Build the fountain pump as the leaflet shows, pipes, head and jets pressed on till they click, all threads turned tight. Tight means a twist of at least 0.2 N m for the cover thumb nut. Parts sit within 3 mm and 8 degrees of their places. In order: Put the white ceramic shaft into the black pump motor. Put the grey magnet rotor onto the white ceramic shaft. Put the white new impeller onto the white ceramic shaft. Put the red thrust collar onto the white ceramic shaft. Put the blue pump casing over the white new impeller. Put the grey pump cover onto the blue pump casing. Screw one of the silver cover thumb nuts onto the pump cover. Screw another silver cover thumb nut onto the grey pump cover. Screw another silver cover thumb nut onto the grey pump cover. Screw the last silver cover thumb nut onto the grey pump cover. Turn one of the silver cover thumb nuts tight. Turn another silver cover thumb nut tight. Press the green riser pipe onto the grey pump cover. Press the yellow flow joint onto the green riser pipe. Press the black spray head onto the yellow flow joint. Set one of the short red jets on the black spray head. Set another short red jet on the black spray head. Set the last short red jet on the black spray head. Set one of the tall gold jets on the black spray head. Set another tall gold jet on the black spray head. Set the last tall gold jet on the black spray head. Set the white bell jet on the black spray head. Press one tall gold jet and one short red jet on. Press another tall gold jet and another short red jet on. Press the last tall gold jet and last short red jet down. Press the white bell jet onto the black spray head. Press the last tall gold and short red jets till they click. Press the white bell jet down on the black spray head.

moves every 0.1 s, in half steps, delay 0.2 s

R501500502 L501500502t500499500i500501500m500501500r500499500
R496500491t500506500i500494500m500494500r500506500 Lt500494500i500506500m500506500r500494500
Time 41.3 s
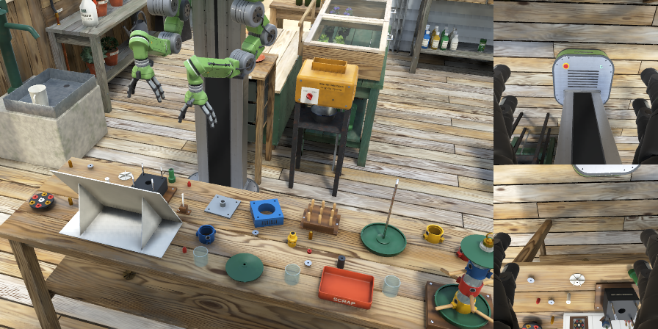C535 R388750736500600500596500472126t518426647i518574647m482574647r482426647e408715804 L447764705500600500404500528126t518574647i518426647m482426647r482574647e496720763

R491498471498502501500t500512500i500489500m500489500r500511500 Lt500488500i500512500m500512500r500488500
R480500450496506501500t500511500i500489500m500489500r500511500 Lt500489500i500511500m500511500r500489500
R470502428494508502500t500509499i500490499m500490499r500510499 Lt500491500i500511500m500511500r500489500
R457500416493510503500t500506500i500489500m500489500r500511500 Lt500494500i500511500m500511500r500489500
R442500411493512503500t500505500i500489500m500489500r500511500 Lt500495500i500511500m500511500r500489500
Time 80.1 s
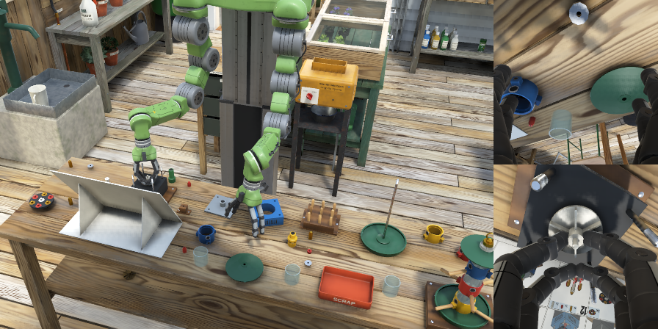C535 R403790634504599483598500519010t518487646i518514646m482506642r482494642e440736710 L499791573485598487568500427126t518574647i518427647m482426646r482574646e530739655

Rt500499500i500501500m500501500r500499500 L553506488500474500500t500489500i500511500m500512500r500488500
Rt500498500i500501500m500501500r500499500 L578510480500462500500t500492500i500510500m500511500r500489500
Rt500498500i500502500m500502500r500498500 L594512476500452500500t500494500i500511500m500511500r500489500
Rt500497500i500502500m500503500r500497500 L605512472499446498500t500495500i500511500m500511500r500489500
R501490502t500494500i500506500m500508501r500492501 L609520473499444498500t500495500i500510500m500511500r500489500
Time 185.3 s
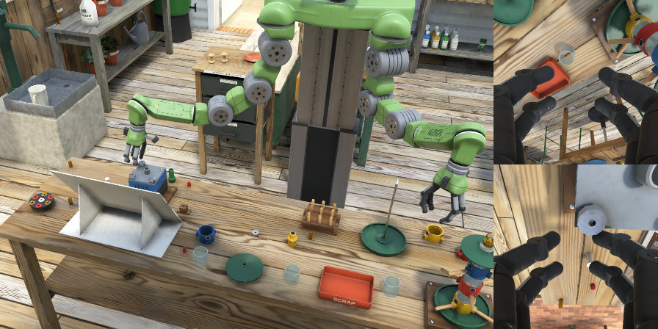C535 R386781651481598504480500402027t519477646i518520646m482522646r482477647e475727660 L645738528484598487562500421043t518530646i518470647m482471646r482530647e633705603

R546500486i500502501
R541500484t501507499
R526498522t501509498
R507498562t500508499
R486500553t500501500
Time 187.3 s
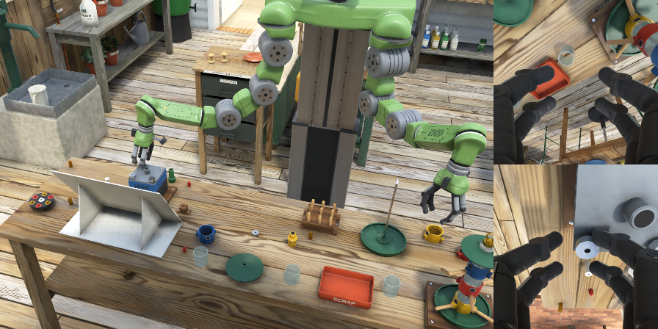C535 R393780655480598503481499402033t518479646i518528647m482523646r482477647e480730663 L646738527484598487562500421043t518530646i518470647m482471646r482530647e633705603

R478500521i500489498
Ri500490498
Ri500498500
R502496499i500501501
Ri500502501
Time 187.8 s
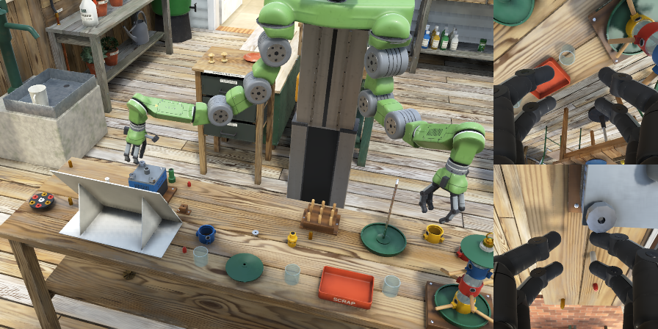C535 R386781659480598504480500402026t518478647i518520646m482523646r482477647e475727664 L645738527484598487562500421043t518530646i518470647m482471646r482530647e633705603

R502498493
R500498461i500501500
R502498433
R519498450
R536500482
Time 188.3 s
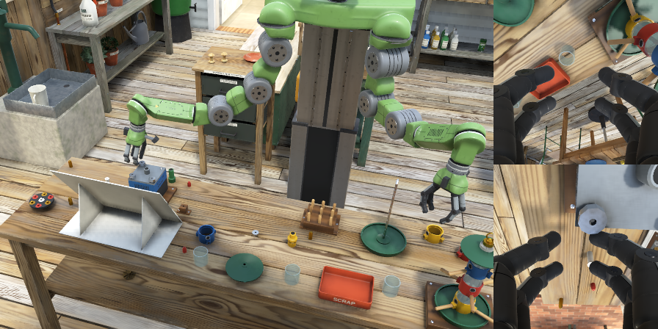C535 R386780653480598504480500402028t518478647i518522647m482523646r482477647e475727660 L645738527484598487562500421043t518530646i518470647m482471646r482530647e633705603

R547502488
R545500484t501508498
R529498521t501510497
R507498562t501509497
R483500551t500501500
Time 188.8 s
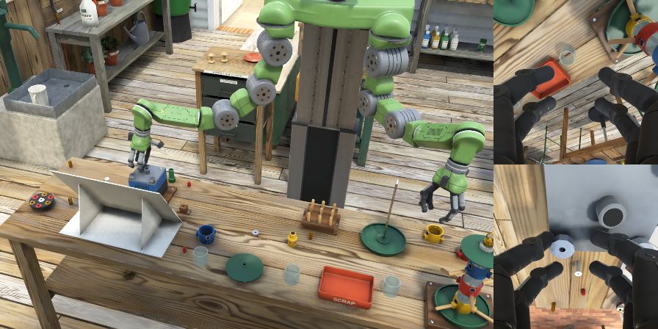C535 R394780647480598504481500402031t518476647i518523647m482523646r482477647e482731660 L645738528484598487562500421043t518530646i518470647m482471646r482530647e633705603

R466500522t500498501
R458498519
R462500519i500492498
R478500481i500490498
R497498441
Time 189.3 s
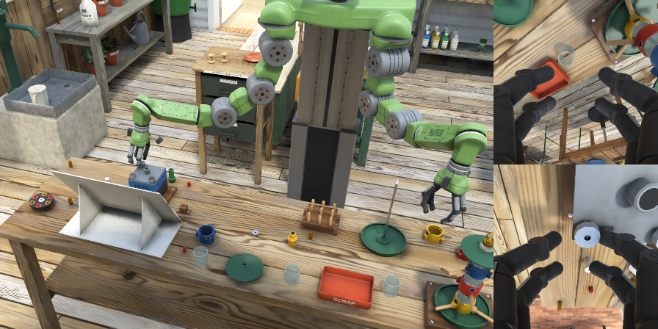C535 R387780657480598504480500402032t519478646i518527647m482523646r482477647e476728663 L645738527484598487562500421043t518530646i518470647m482471646r482530647e633705603

R519496450i500499500
R540496480
R548500486i500502500
R541500484t501507498
R526498522t500509498
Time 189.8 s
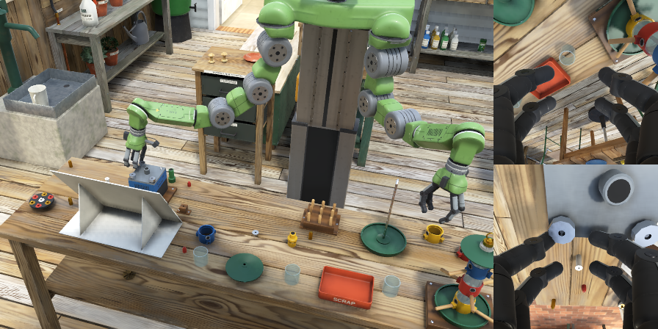C535 R390780649480598504480500402034t518471648i518521646m482523646r482477647e480730660 L645738527484598487561500421043t518530646i518470647m482471646r482530647e633705603

R507498562t500508498
R485500551t500501500
R466498522
R458498519t500498501i500496500
R462500517i500491499
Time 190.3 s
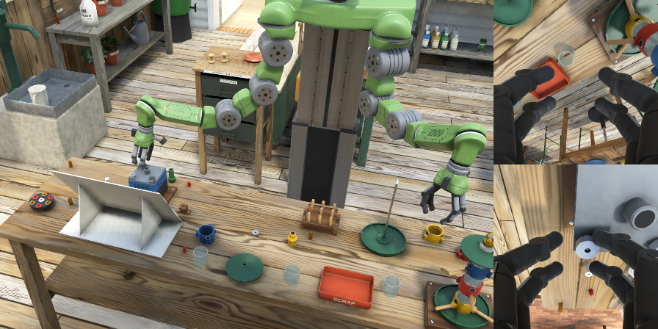C535 R393780654480598503481499402033t519480646i518528647m482523646r482477647e480730663 L646738527484598487562500421043t518530646i518470647m482471646r482530647e633705603

R478500481i500489499
R497498441t500499500i500491499
R519496450i500499500
R538496481
R546500486
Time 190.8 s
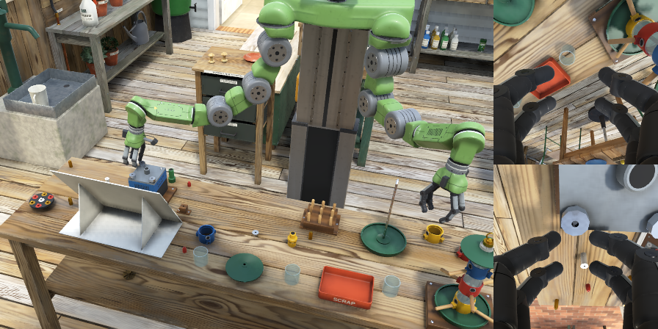C535 R387780649480598504480500402030t518474647i518520646m482523646r482477647e475727660 L645738527484598487562500421043t518530646i518470647m482471646r482530647e633705603

R541498484t501508498i500502500
R526498522t501510498
R507498562t500508498
R485500551t500501500
R466500522t500498500
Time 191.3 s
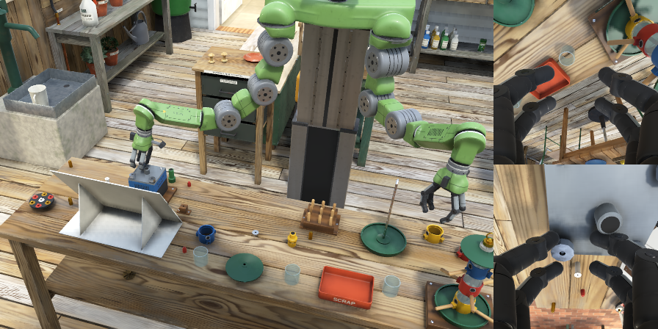C535 R395780651480598504480500402027t519479646i518523647m482523646r482477647e482731662 L645738527484598487562500421043t518530646i518470647m482471646r482530647e633705603

R458498519t500498501i500496499
R462500519i500491498
R478500481i500489498
R496498439
R519496450i500499500
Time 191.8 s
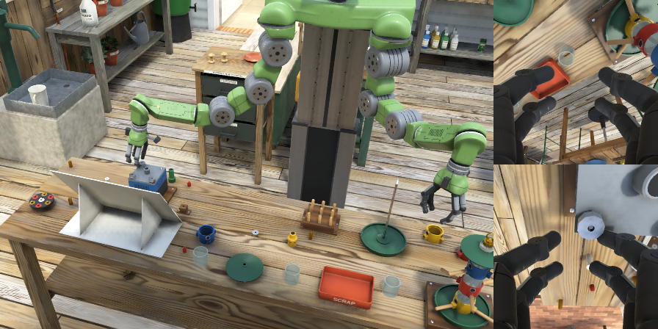C535 R386781655481598504480500402029t519478647i518523646m482523646r482477647e475727662 L645738527484598487562500421043t518530646i518470647m482471646r482530647e633705603

R538496481
R548498486i500502501
R543498483t501507498
R526498522t500509497
R505498562t500507498
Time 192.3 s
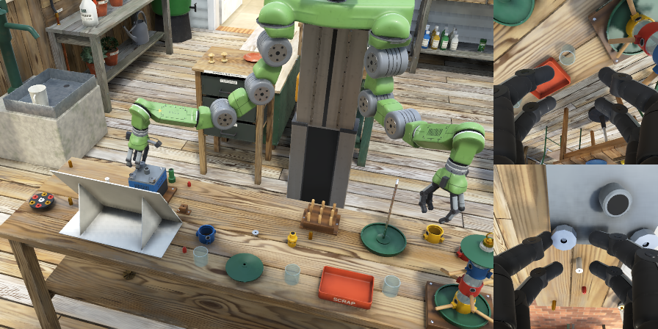C535 R393780648480598504480500402034t518472648i518522647m482523646r482477647e481731660 L645738527484598487562500421043t518530646i518470647m482471646r482530647e633705603

R485502551t500501500
R467500521t500498501
R458498519i500496499
R460500520i500492498
R476500482i500489497
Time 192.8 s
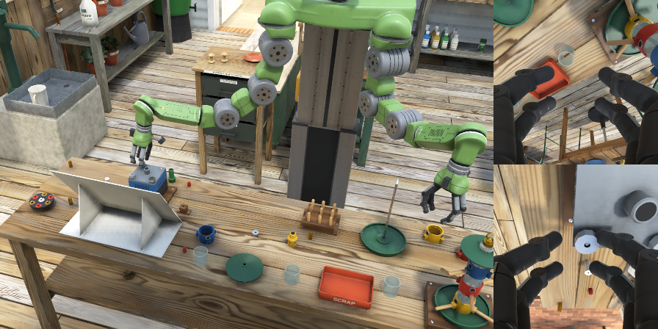C535 R390780655480598503481499402037t519478647i518531648m482523646r482477647e478729663 L646738527484598487562500421043t518530646i518470647m482471646r482530647e633705603

R496498439i500491498
R519496450i500498500
R538496481i500502501
R546498486
R544500485t501507498
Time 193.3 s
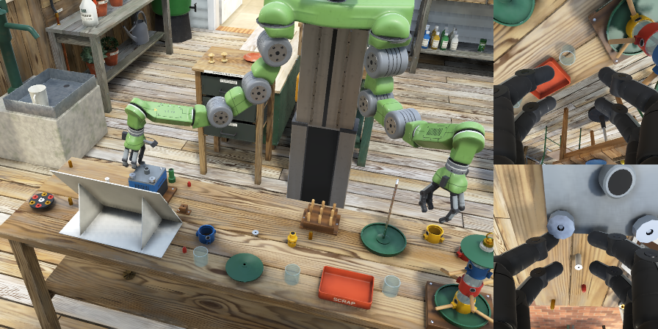C535 R388780649480598504480500402031t518473648i518520646m482523646r482477647e477729660 L645738527484598487562500421043t518530646i518470647m482471646r482530647e633705603

R529498521t501511497
R509498561t501509498
R485500551t500501500
R466500522t500498501
R454498520
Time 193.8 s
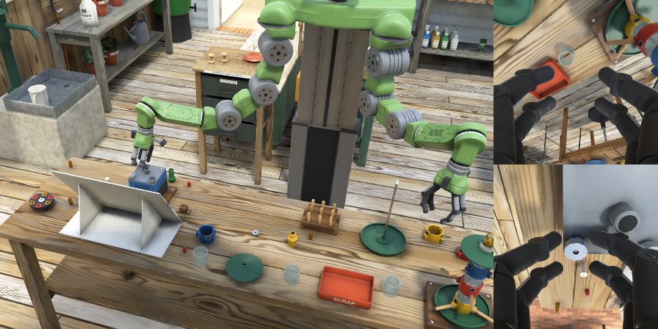C535 R395780654480598504480500402027t519480646i518524647m482523646r482477647e482731663 L646738527484598488562500421043t518530646i518470647m482471646r482530647e633705603

R456500526i500492499
R476500522i500489498
Ri500490498
Ri500498499
Ri500501500
